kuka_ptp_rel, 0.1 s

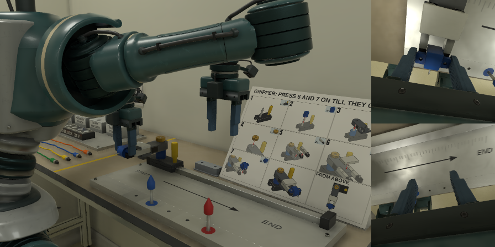R joints 117 67 -111 125 -79 88 55, 358 -268 182, -1 0 -100, 3 -100 0, 55. L joints 82 17 -93 126 80 -91 -71, 271 11 88, 1 0 -100, 0 -100 0, 53. Torso joints 406. Base. Camera -284 -775 388, 69 68 -23, 70 -71 0

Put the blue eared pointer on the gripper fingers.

R: PTP_REL {A1 -0.07, A2 -0.09, A3 -0.03, A4 -0.18, A5 0.01, A6 -0.03, A7 -0.10}
L: PTP_REL {A1 -0.57, A2 -0.11, A3 -0.68, A4 -0.46, A5 -0.87, A6 0.44, A7 -0.23}
L: GRIP(43.7)
